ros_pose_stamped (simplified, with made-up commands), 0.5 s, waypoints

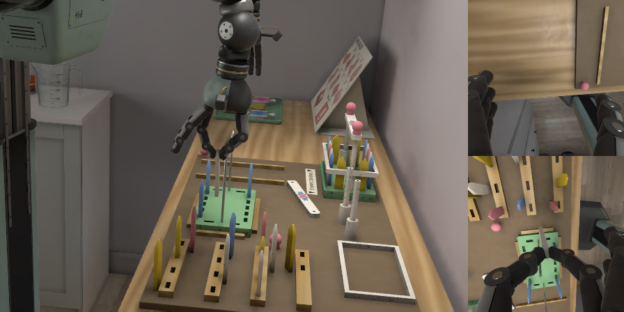R 506 -212 212, -10 -3 -100, -98 -16 10, 0, tips 0 -9 145, 23 80 145, 0 9 147, -23 84 143. L 407 425 228, 0 0 -100, 0 -100 0, 126, tips 0 76 145, 23 -74 147, 0 -74 147, -23 -74 147. Base. Camera 817 -1439 631, -21 92 -32, 97 24 7
right_pose: {position: {x: 0.5056, y: -0.2122, z: 0.2122}, orientation: {x: 0.762, y: -0.645, z: -0.029, w: 0.041}}
right_gripper: {position: 0.0003}
right_thumb: {thumb_x: 0.0000, thumb_y: -0.0093, thumb_z: 0.1447}
right_index: {index_x: 0.0230, index_y: 0.0797, index_z: 0.1445}
right_middle: {middle_x: 0.0000, middle_y: 0.0087, middle_z: 0.1468}
right_ring: {ring_x: -0.0230, ring_y: 0.0836, ring_z: 0.1427}
left_pose: {position: {x: 0.4069, y: 0.4254, z: 0.2277}, orientation: {x: -1.000, y: 0.000, z: -0.002, w: 0.002}}
left_gripper: {position: 0.1261}
left_thumb: {thumb_x: 0.0000, thumb_y: 0.0757, thumb_z: 0.1449}
left_index: {index_x: 0.0230, index_y: -0.0741, index_z: 0.1465}
left_middle: {middle_x: 0.0000, middle_y: -0.0741, middle_z: 0.1465}
left_ring: {ring_x: -0.0230, ring_y: -0.0741, ring_z: 0.1465}
base: {forward: 0.0000, left: 0.0000, turn_left: 0.000}

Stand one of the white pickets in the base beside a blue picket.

right_pose: {position: {x: 0.4622, y: -0.1014, z: 0.2025}, orientation: {x: 0.762, y: -0.645, z: -0.031, w: 0.041}}
right_gripper: {position: 0.0000}
right_thumb: {thumb_x: 0.0000, thumb_y: 0.0057, thumb_z: 0.1373}
right_index: {index_x: 0.0230, index_y: 0.0786, index_z: 0.1451}
right_middle: {middle_x: 0.0000, middle_y: -0.0149, middle_z: 0.1341}
right_ring: {ring_x: -0.0230, ring_y: 0.0802, ring_z: 0.1444}
left_pose: {position: {x: 0.4067, y: 0.4257, z: 0.2280}, orientation: {x: -1.000, y: 0.000, z: 0.001, w: 0.001}}
base: {forward: 0.0003, left: -0.0007, turn_left: -0.001}
